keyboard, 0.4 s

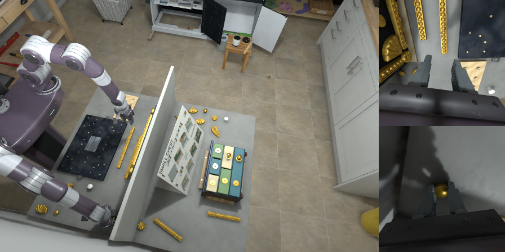R -376 1229 122, 0 100 -1, -34 1 94, 26. L -336 1102 649, 0 100 0, -91 0 42, 41. Base. Camera 1255, 2 87 49, 100 -3 0

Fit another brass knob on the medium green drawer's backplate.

R> a52 r56 w7 x26 L> a30 f5 s61 e13
